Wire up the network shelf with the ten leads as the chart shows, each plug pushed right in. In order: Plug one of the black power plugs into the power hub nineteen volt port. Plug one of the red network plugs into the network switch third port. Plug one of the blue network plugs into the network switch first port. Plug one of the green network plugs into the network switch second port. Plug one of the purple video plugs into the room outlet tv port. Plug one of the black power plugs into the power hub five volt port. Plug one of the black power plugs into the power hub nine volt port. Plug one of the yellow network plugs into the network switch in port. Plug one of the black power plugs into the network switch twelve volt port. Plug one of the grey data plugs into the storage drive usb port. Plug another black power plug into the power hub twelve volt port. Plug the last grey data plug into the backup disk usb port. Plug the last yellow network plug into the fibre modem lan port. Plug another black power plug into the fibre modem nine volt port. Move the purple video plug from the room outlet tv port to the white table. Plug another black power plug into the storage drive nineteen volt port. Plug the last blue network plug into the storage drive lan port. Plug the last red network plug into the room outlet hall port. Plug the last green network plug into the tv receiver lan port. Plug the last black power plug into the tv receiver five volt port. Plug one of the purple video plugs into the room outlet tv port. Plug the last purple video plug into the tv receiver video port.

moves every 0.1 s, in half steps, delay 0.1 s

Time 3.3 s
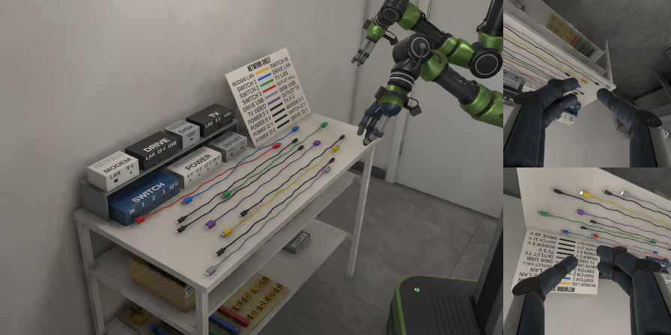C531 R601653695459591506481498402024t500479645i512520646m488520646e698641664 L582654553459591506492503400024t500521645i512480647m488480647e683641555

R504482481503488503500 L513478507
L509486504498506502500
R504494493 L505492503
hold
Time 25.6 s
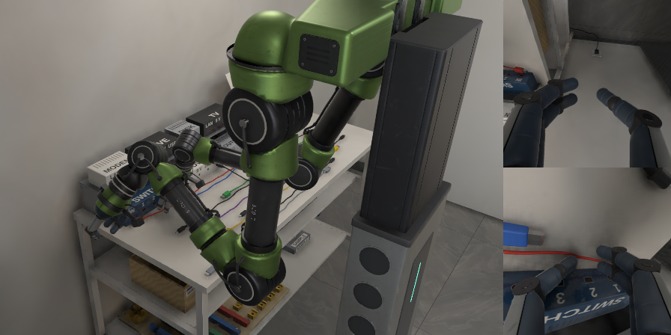C531 R443740589464590477490472405025t500479645i512520647m488520647e543682557 L420698504465590525442500419024t500521645i512480647m488480647e509689457

R496506448511442480500
R499506449514438474500
R503506449515436471500
R504506456513442472500
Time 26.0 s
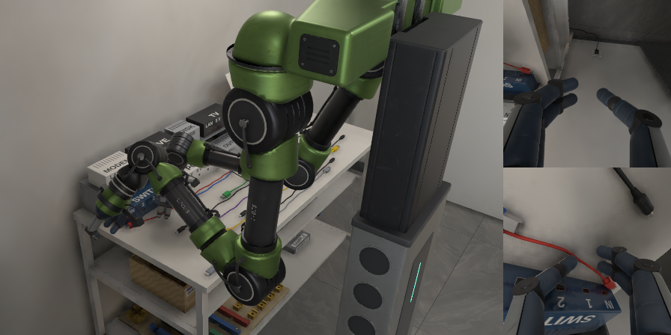C531 R442740582479594475513477404025t500478645i512520647m488520647e540681556 L420698504465590525442500419024t500521645i512480647m488480647e509689457

R504504464510452476500
R504496474506468485500
R504486484504480493500
R495470487510484502500
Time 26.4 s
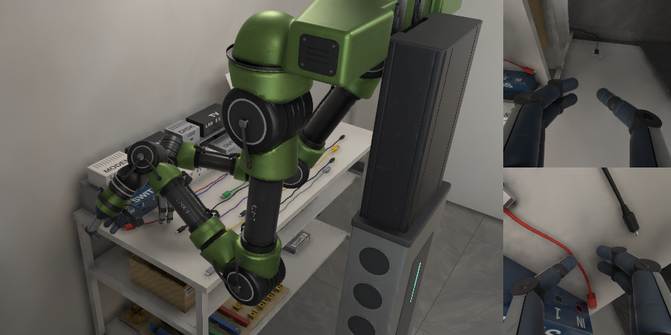C531 R443740577498598478536481409026t500478646i512520647m488520647e535679554 L419698504465590525442500419024t500521645i512480647m488480647e509689457

R483456486521480509500
R473456482529474515500t500501500
R468466476535470518500
R472478479531472517500
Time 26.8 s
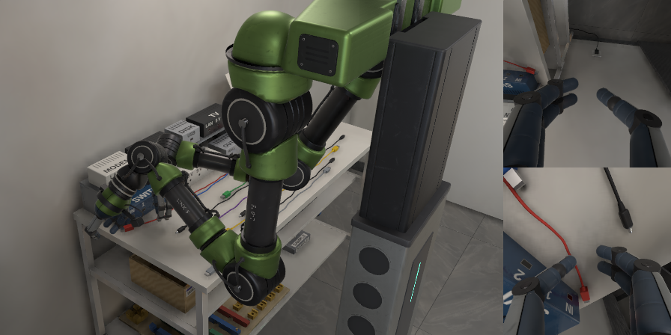C531 R440734574496599489548492413026t500478646i512520647m488520647e537680551 L420698504465590525442500419024t500521645i512480647m488480647e509689457

R477486483525478516500
hold
hold
hold
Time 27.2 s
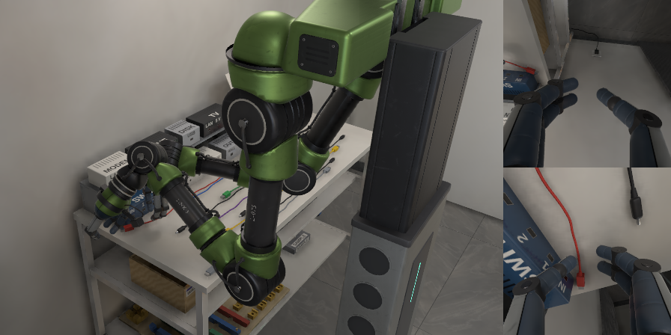C531 R436732572490599500557506418025t500478646i512520647m488520647e539681549 L419698504465590525442500419024t500521645i512480647m488480647e509689457

R500498498
hold
hold
R496498499495510503500
R490500498488522506500
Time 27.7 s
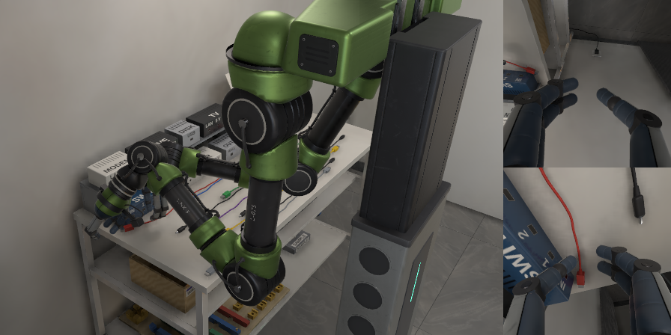C531 R436732572489599501558508419025t500478646i512520647m488520647e539681549 L419698504465590525442500419024t500521645i512480647m488480647e509689457

R481500496477538509500
R475500494470552514500
R469500491463562516500
R467498490461566518500
